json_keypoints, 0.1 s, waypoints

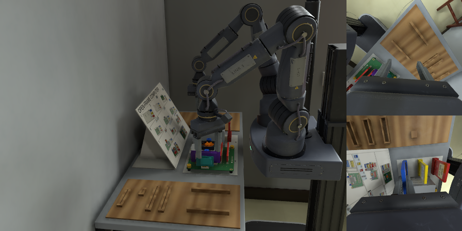R 413 -174 148, 0 0 -100, -100 1 0, 8. L 335 332 175, 0 0 -100, 75 67 0, 70. Base. Camera 257 1326 679, 18 -92 -35, -98 -17 -5
{"right": {"points": [412.6, -173.7, 268.2, 427.2, -173.7, 148.3, 398.8, -173.3, 148.2]}, "left": {"points": [335.3, 332.3, 295.0, 368.3, 362.0, 174.8, 301.4, 302.3, 175.1]}, "base": [0.0, 0.0, 0.000]}

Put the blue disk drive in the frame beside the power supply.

{"right": {"points": [408.4, -161.1, 261.4, 419.0, -161.6, 141.4, 398.7, -161.2, 141.3]}, "left": {"points": [335.5, 332.4, 294.8, 368.6, 362.1, 174.7, 301.6, 302.4, 175.0]}, "base": [-0.2, -0.3, 0.000]}
